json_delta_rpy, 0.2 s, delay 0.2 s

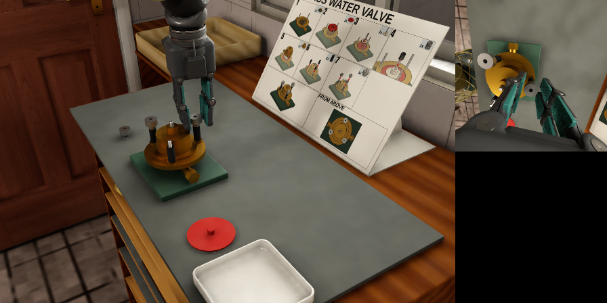R 736 -21 1000, 0 1 -100, 85 -52 0, 30. Camera 197 -589 1405, 63 57 -53, 65 -76 -5

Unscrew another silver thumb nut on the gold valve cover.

{"arm": {"rotation": {"roll": 0.2, "pitch": 0.1, "yaw": -0.6}, "grip": 0.10}}
